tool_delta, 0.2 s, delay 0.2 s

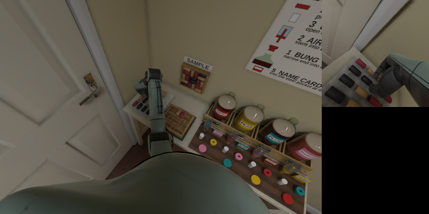R -106 734 610, 19 98 7, -83 12 55, 10, tips 20 35 148, 21 77 150, 8 53 90, -13 48 80. Base. Head 21 55. Camera 802, 0 82 57, 100 0 0

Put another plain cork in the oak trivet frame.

R507544508496500501499t500500500i500500500m500500499r500500501 B500500500
